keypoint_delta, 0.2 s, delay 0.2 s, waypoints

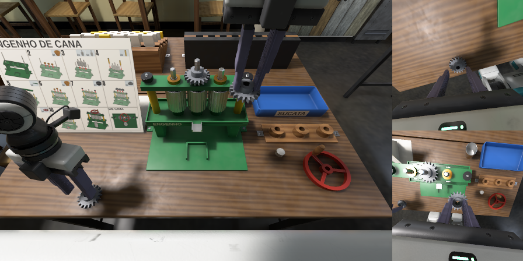R 104 227 278, 0 100 -1, 100 0 -7, 29. L -306 453 124, -4 97 -22, 99 0 -17, 54. Base. Head 0 55. Camera 508, 0 82 57, 100 0 0

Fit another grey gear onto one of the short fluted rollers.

R464473570530500495473501508 L500500500500500500500500500 B500500500
